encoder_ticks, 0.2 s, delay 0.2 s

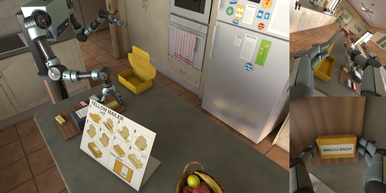R joints 16 23 80 19 -94 -41, 510 -414 30, 5 -7 -100, 80 60 0, 101, tips 0 -60 145, 12 58 147, -12 58 147. L joints 5 16 131 57 -56 102, 540 115 392, 72 -68 -11, -50 -63 60, 42, tips 0 30 145, 12 -29 147, -12 -29 146. Torso joints 878. Base. Camera 841 -1456 942, -8 77 -63, 100 6 -4
2233,2314,2959,2262,980,1584,101,0,-60,145,12,58,147,-12,58,147,2100,2225,3537,2699,1405,3207,42,0,30,145,12,-29,147,-12,-29,146,878,0,0,2048

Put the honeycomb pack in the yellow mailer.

2233,2313,2959,2262,980,1584,75,0,-45,145,12,46,147,-12,46,147,2100,2225,3537,2699,1405,3207,42,0,30,145,12,-29,147,-12,-30,146,878,0,0,2048
